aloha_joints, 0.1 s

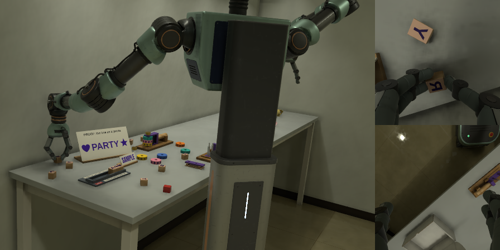R joints -16 126 104 122 -66 -78, 447 -461 1158, 0 0 -100, 0 100 0, 126, tips 0 -75 146, 12 74 147, -12 74 147. L joints 16 40 57 38 -80 -94, 451 570 794, 0 0 -100, -29 96 0, 18, tips 0 18 145, 12 -14 145, -12 -20 147. Torso joints 784. Base. Camera -1263 603 1346, 92 -32 -22, -31 -95 8
[0.286, 0.694, 0.993, 0.670, -1.400, -1.637, 0.14, 0.000, 0.018, 0.145, 0.012, -0.014, 0.145, -0.012, -0.020, 0.147, -0.278, 2.194, 1.808, 2.122, -1.160, -1.361, 1.00, 0.000, -0.075, 0.146, 0.012, 0.074, 0.147, -0.012, 0.074, 0.147, 0.784, 0.000, 0.000, 0.000]

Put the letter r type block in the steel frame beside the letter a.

[0.204, 0.751, 1.169, 0.734, -1.463, -1.634, 0.01, 0.000, 0.009, 0.141, 0.012, -0.011, 0.144, -0.012, -0.009, 0.144, -0.274, 2.189, 1.811, 2.117, -1.163, -1.359, 1.00, 0.000, -0.075, 0.146, 0.012, 0.074, 0.147, -0.012, 0.074, 0.147, 0.784, 0.000, 0.000, 0.000]
